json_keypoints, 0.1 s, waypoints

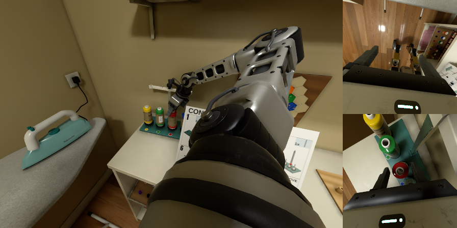R 305 -601 152, 42 -6 -91, -15 -99 0, 58. L 341 145 310, 0 0 -100, 0 -100 0, 110. Base. Head -66 35. Camera 76 -80 537, 33 -74 -58, -91 -41 0
{"right": {"points": [255.1, -593.4, 261.0, 310.8, -562.7, 152.1, 299.6, -639.5, 152.3]}, "left": {"points": [341.2, 144.9, 430.2, 341.1, 80.0, 310.2, 341.1, 210.0, 310.2]}, "base": [0.0, 0.0, 0.000], "head": [-1.148, 0.619]}

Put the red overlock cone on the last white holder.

{"right": {"points": [255.0, -592.5, 308.6, 310.4, -562.3, 199.4, 299.1, -639.0, 200.0]}, "left": {"points": [341.2, 144.9, 430.0, 341.1, 80.0, 310.0, 341.1, 210.0, 310.0]}, "base": [0.5, 0.6, -0.001], "head": [-1.146, 0.619]}
